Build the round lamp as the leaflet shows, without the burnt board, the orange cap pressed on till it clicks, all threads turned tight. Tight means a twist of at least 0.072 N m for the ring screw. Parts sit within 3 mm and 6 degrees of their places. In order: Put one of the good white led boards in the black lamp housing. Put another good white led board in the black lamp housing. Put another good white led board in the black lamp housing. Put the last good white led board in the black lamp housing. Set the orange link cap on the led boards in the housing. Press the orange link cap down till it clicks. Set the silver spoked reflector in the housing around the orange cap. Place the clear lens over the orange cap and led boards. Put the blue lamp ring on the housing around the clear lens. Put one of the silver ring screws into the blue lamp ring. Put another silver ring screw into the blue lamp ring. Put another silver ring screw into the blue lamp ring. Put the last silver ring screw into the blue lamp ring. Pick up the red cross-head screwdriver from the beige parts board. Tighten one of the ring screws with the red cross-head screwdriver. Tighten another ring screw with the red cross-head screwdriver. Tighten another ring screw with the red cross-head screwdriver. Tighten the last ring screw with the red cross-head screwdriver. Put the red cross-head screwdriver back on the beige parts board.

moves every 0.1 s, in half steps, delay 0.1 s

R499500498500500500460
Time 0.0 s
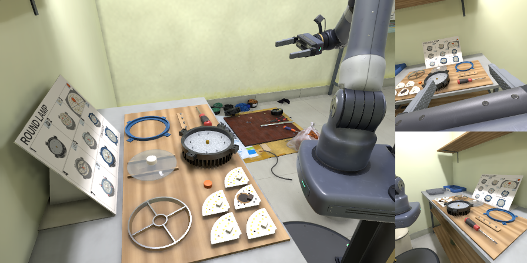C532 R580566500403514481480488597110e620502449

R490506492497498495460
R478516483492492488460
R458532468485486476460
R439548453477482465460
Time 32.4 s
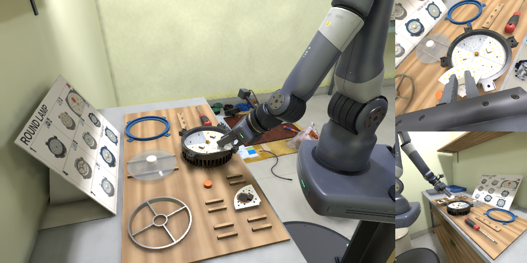C532 R512610415437569537551500586017e586494404

R443504582
R443510579
R454520565
R465526549
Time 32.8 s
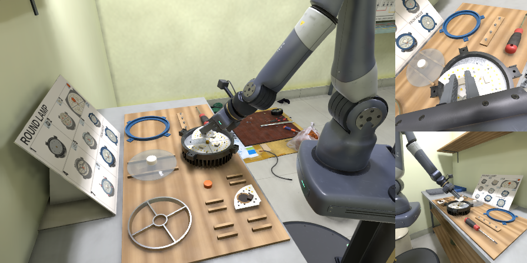C532 R499611432437568537551500586017e576497410

R481526526
R494524509
R500514500
R502504499
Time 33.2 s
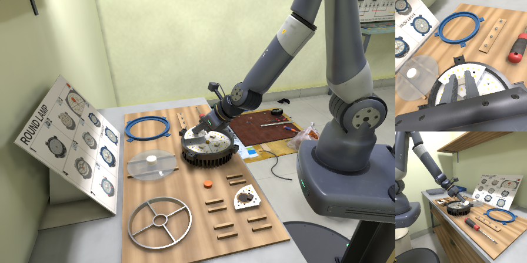C532 R496617437437568537551500586017e570500412

hold
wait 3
R503500501
hold
hold
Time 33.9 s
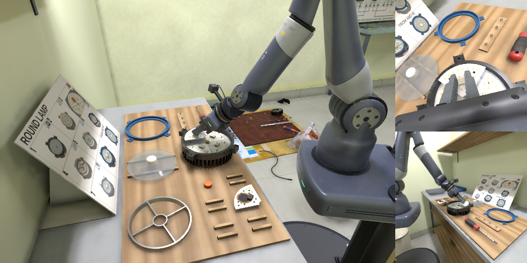C532 R496617437437568537551500586017e569500412

hold
R501508502
R501518502
R501518502
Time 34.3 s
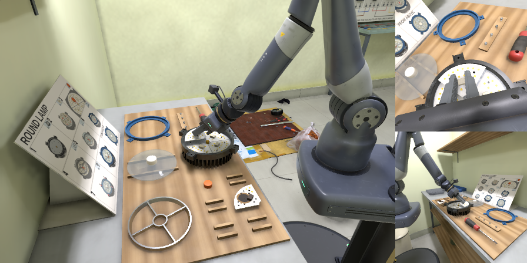C532 R496619437437568538551500586017e567501412

R501514502
R501510502
R501508502
R501508502
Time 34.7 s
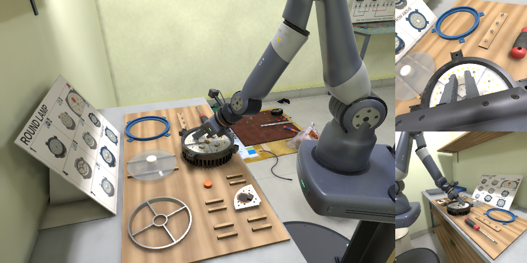C532 R496622437437568538551500586017e565503413

R500508500
hold
hold
hold
R503500501500500500512
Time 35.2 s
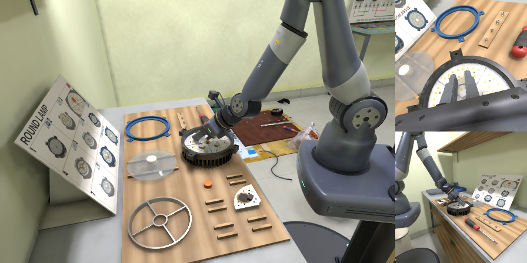C532 R496623437437568538551500586017e563503413

hold
hold
hold
R500490500
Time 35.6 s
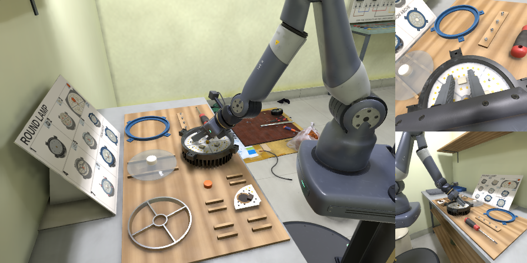C532 R496623437437568538551500586029e563503413

R500476500
R502464496498502497500
R505462490496506493500
R506468480494510490500
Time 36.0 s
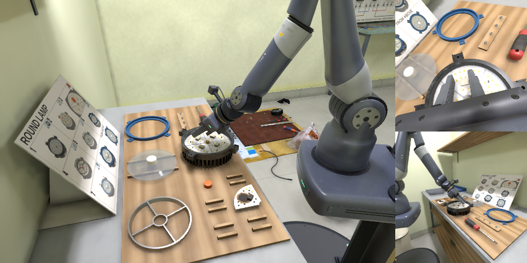C532 R496616436440570538553500585029e571499411

R507478474492512488500
R507486467490514485514
R510492460486516483500
R513498449482522479500
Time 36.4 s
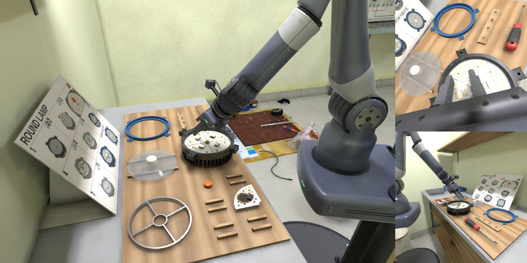C532 R497612429452579538562500579041e576497408

R516504435477528475500
R519512414467534471500
R522518396458540468500
R522524389455542467500
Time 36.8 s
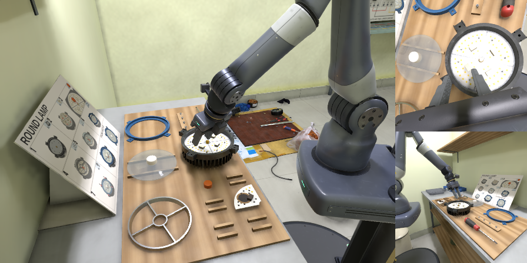C532 R501614411478593528579500561043e573499404

R519526393456540471500
R515528412463534479500
R510532437470526486500
R507534460480518491500
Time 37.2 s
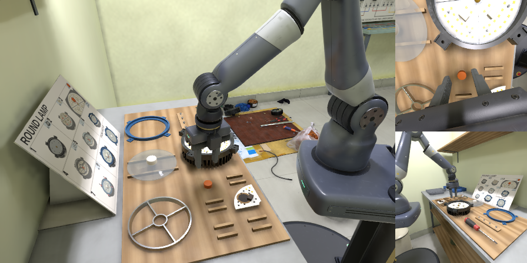C532 R504621392498600504592500540043e565503401

R504530483491510496500
R502520496
hold
hold
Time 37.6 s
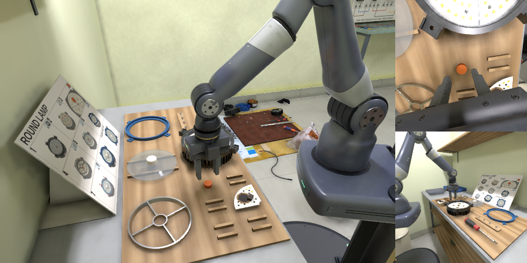C532 R505625389500600500593500536043e562504400

hold
R502512503
R503526505
R502530503
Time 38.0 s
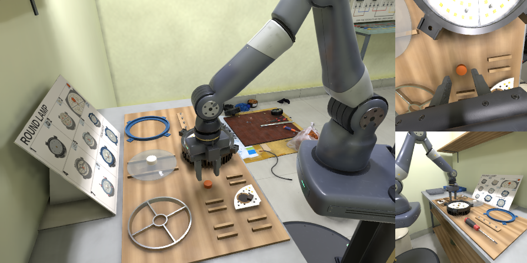C532 R505628390500600500593500536043e560505400

R501528502
R501524502
R501518502
R501510502
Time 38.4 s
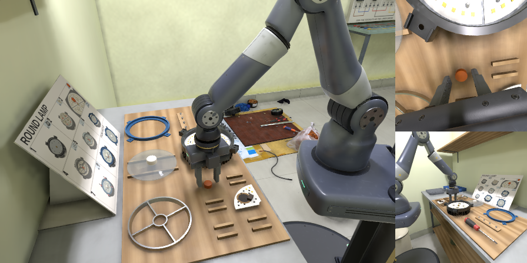C532 R505633390500600500593500536043e557508400

hold
R503500501
R503500501498500501460
R501498502500500500460
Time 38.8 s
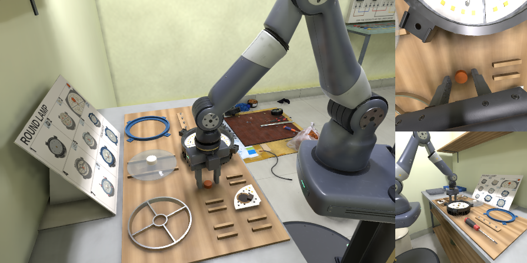C532 R505634390500600500593500536042e556508400

R501498502500500500460
R503498501500500500467
hold
hold
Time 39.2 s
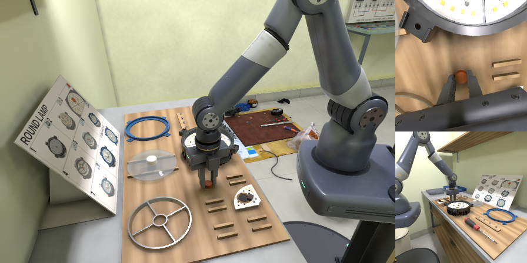C532 R505634390500600500593500536024e557508400

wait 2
R501484502
R499464503
R500440512
R503426524500502500500
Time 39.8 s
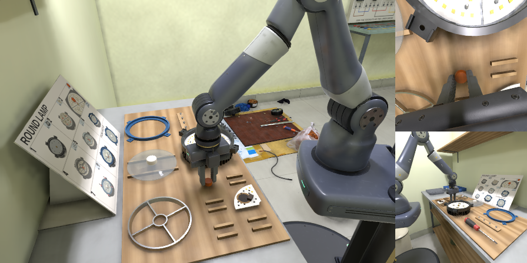C532 R505629390500600500593500536024e561505401

R505432552500504500500
R503448576500506500500
R503470593500508500500
R504488599500510500500
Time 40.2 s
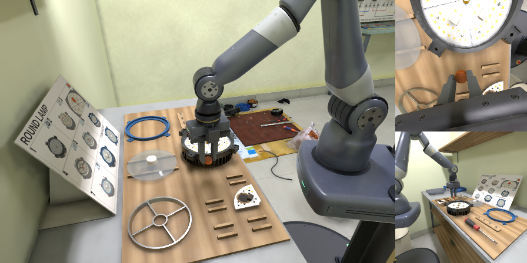C532 R505616403500600500595500533024e569500408

R506502598500510500500
R505506594502508499500
R504510581502506499500
R503512564500506500500
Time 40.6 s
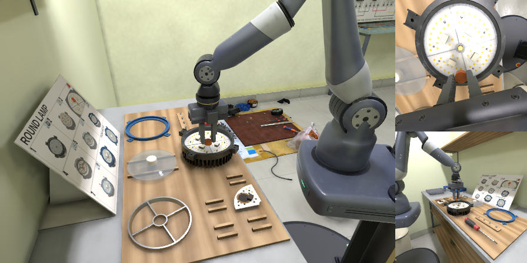C532 R506616423500600500596500526024e568501416

R501514539
R501514521
R501508509503500501500
hold
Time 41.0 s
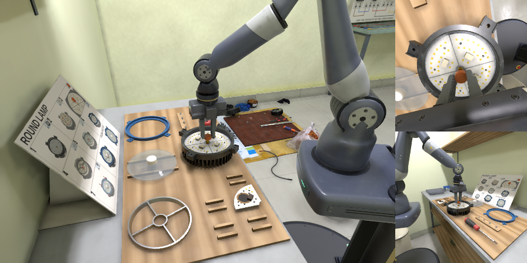C532 R506619431500600499597500524024e567502418

hold
hold
hold
R501502502
R499506503
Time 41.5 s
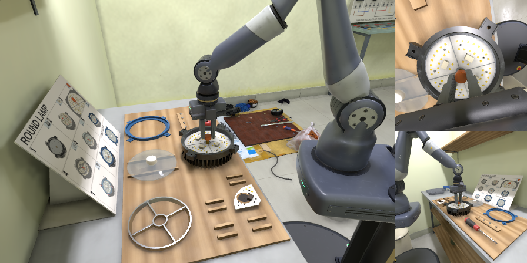C532 R506619431500600500597500524024e566502418

R499510503
R500510500
R502512499
R502512499
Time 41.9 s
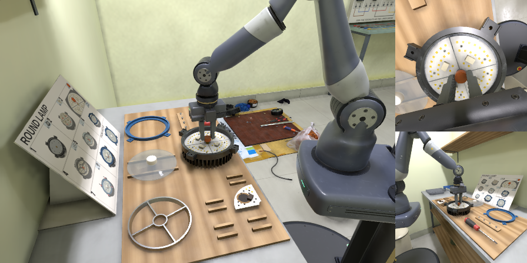C532 R505621431500600500597500524024e565503419

R501510502
R501510502
R501512502
R503516501
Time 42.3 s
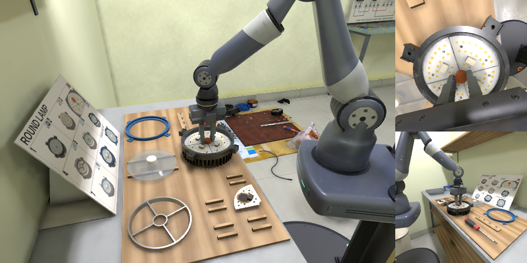C532 R505623431500600500597500524024e564504419

R502518499
R502520499
hold
hold
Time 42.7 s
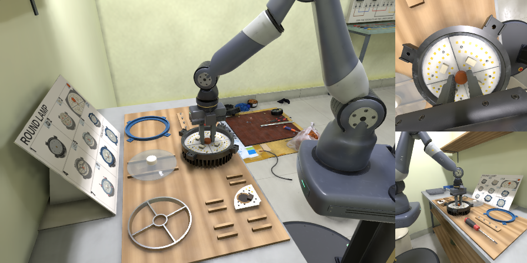C532 R505624431500600500597500524024e563504419

hold
R503516501
R503520501
R503520501
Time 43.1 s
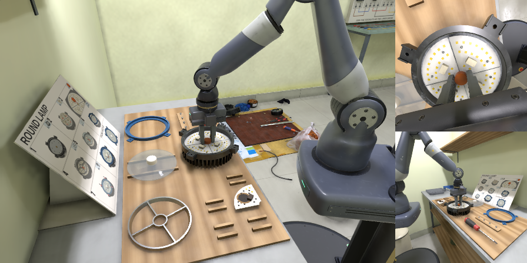C532 R505625431500600500597500524024e563504419

hold
hold
R502522499
R502526499
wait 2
R503520501
R503512501
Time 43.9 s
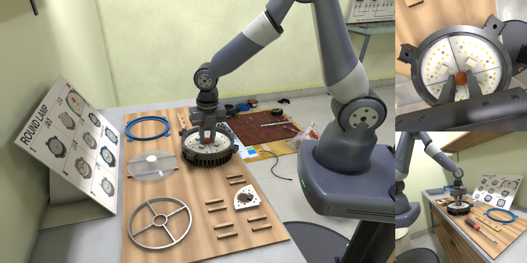C532 R505625431500600501597500524024e563504419

R503506501
R502500499
R502498499
hold
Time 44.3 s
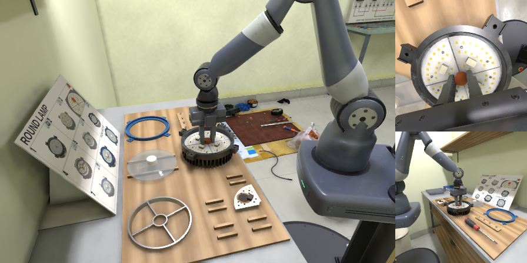C532 R505625431500600500597500524024e563504419

hold
R501500502500500500510
R501500502500500500506
hold
hold
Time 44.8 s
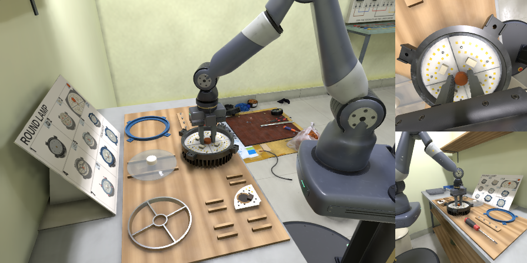C532 R505625431500600500597500524030e563504419

R502494499
R502484499
R502480499
R501482502
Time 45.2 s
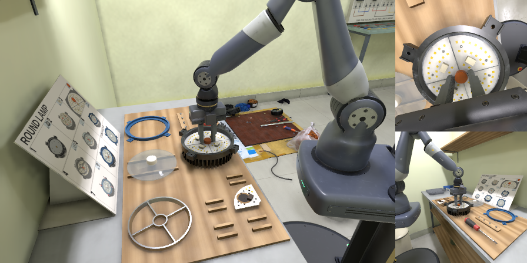C532 R505622431500600500597500524030e564503419

R501488502
hold
hold
R502500499498500501477
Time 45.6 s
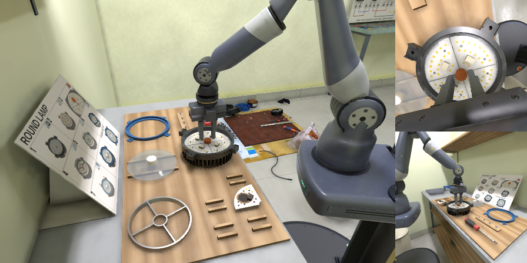C532 R505621431500600500597500524030e565503418

hold
R501498502500500500500
hold
hold
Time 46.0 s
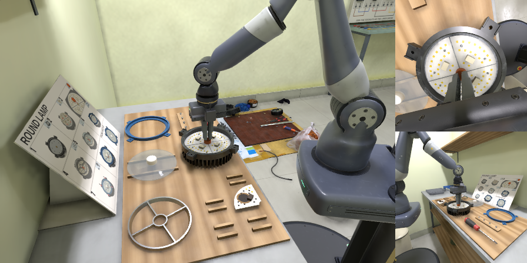C532 R505621431500600500597500524004e566503419

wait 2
R503504501
R503510501
R500512500
R500510500
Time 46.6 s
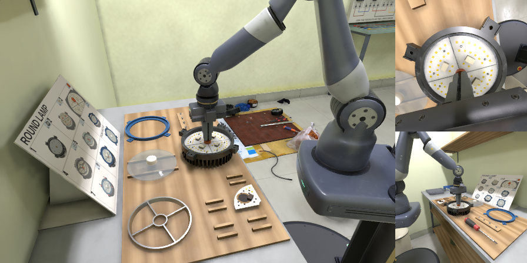C532 R506622431500600500597500524004e565503419

R500516500
R500520500
R502522499
R502524499
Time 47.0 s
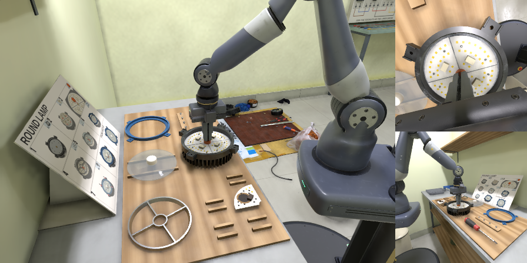C532 R505622431500600500597500524004e564503419

R500524500
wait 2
R500516500
R500508500
R500500500
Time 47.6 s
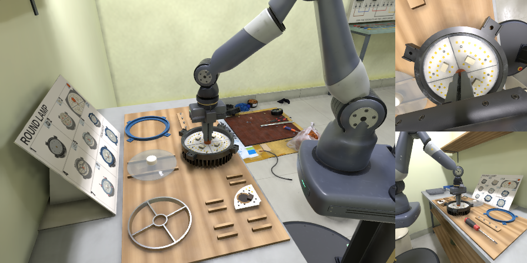C532 R506622431500600500597500524004e565503419

R500494500500500500529
hold
hold
hold
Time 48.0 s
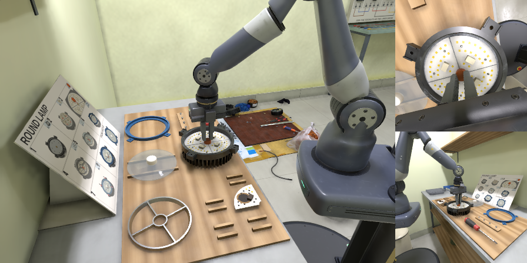C532 R505621431500600500597500524022e565503419

R503498501
hold
R502500499
R500508500
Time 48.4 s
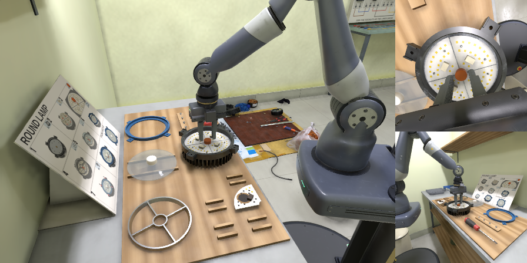C532 R506621431500600500597500524033e565503419

R501516502
hold
hold
R502500499
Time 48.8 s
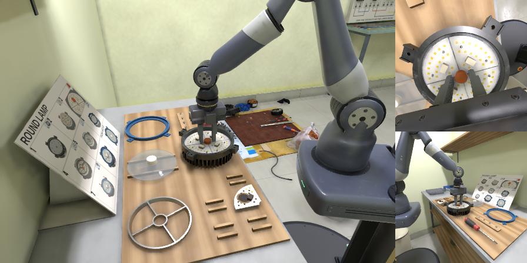C532 R505623432500600500597500524033e564504419

R502500499500500500467
hold
hold
hold
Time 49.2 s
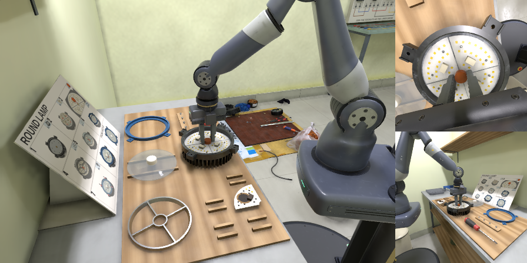C532 R506623431500600500597500524024e564504419

R501498502
R501496502
hold
hold
R503498501
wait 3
R501498502500500500511
hold
hold
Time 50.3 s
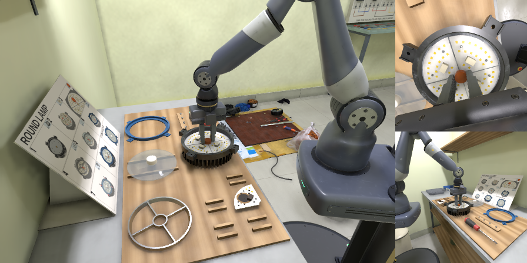C532 R505623431500600500597500524030e564504419

hold
R502492499
R501474497
R497458488504498502500
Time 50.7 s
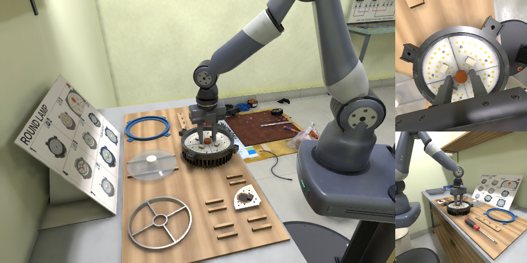C532 R505622431500600500597500524035e565503418

R490452462512496504500
R481458434520492506484
R473476413526488507500
R468496404529488508500
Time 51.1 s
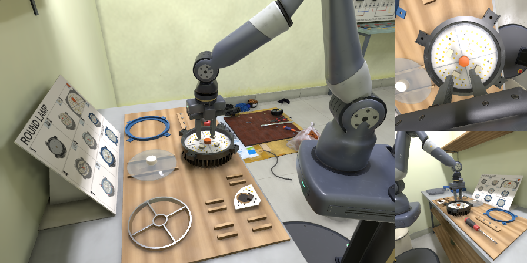C532 R502613421496599511596500529025e570500410

R465508401530488509500
R467512400529486512500
R468514402529486512500
R466514403529488512500
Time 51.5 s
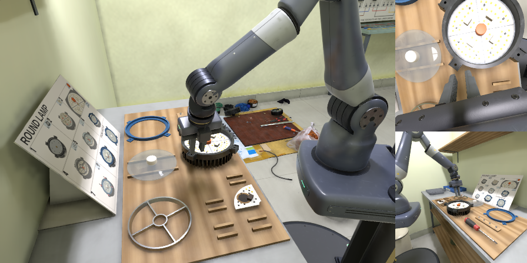C532 R495615399487594532592500538019e564504395

R466514403527488513500
R466512403526488514500
R467512400526486514500
R466512403526486514500
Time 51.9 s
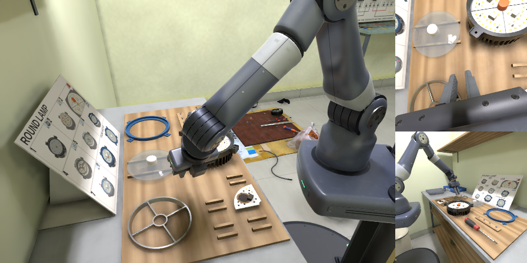C532 R488618377474583549589500547019e557513378

R469512406526488514500
R470514412523488514500
R474514426518490513500
R482514445514492510500
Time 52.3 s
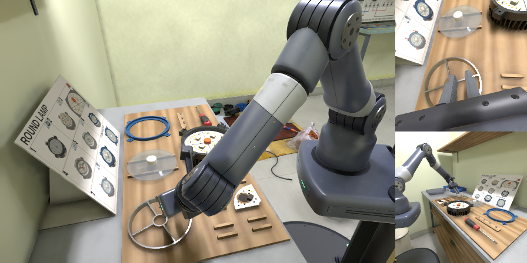C532 R481621357461570560584500555019e553526363

R490514466509496506500
R495512484505498504500
R498506497
hold
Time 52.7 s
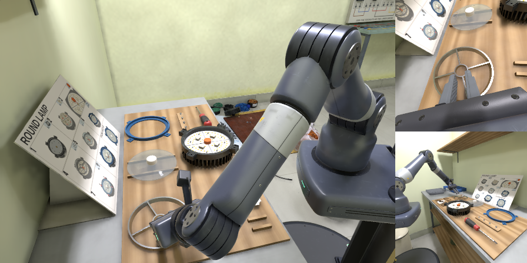C532 R479624350457564563582500557019e552532358

hold
R503512501
R502526499500498500500
R502532499
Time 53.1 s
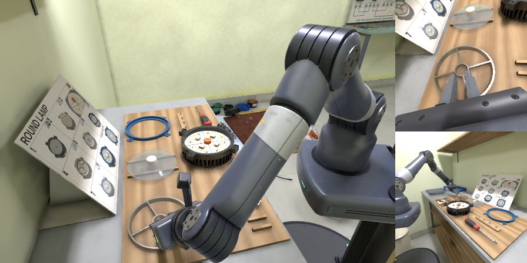C532 R479626350456564563582500557019e551533357

R503530501
R503526501
R502520499
R501510502
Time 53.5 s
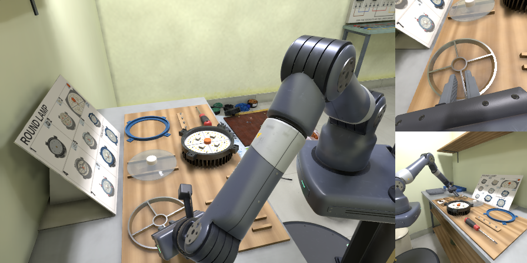C532 R479633349456564563582500557019e550537355

R501502502
hold
R503498501500500500481
hold
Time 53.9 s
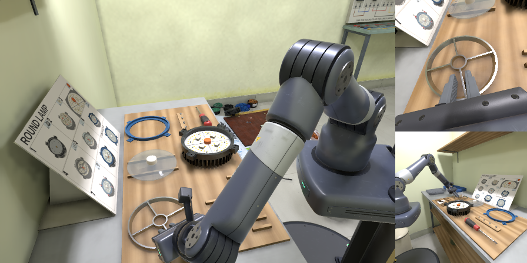C532 R479634349456564563582500558019e550537355

hold
hold
hold
hold
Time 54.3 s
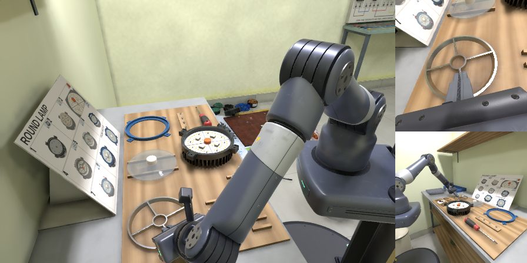C532 R479634349456564563582500558003e550537355

R501482502
R502462506
R508438516498502501500
R514426529498504501500
